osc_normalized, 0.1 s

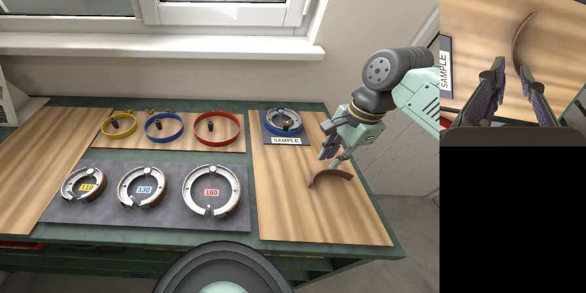R 562 -282 92, 0 1 -100, -97 -26 0, 22. Base. Camera 235 3 491, 67 3 -74, 4 -100 0

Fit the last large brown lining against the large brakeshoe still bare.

[0.004, -0.006, -0.057, -0.001, -0.003, -0.014, 0.63, 0.000, 0.000, 0.000]
